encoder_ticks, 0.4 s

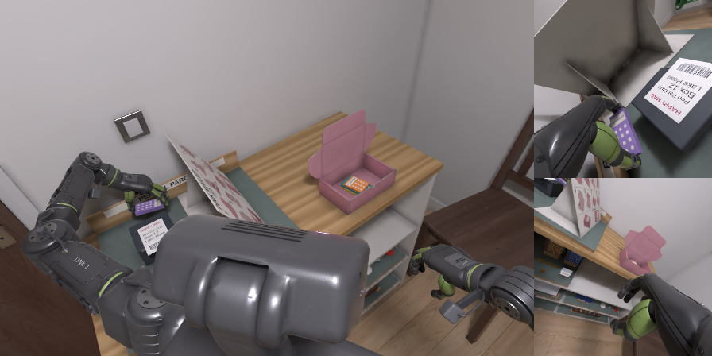R joints 42 70 -36 137 72 -60 16, 383 -171 130, 14 13 -98, 69 69 19, 40, tips 15 19 124, 24 74 125, 7 74 126, -10 40 66, -22 39 60. L joints 72 89 -74 53 127 -83 -84, 357 639 94, 0 1 -100, -69 72 1, 87, tips 15 2 125, 24 -100 125, 6 -100 125, -10 -43 56, -22 -42 51. Torso joints 385. Base. Camera -67 -92 785, 64 40 -66, 44 -89 -12
2525,2842,1634,3610,2867,1371,2231,40,15,19,124,24,74,125,7,74,126,-10,40,66,-22,39,60,2870,3057,1204,2656,3496,1103,1089,87,15,2,125,24,-100,125,6,-100,125,-10,-43,56,-22,-42,51,385,0,0,2048

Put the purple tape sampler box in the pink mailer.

2526,2840,1633,3610,2866,1369,2232,40,15,20,124,24,74,125,7,74,126,-10,40,67,-21,39,60,2948,3044,1290,2642,3393,992,1159,73,15,-9,126,23,-95,127,6,-94,126,-10,-42,56,-22,-42,50,385,0,0,2048
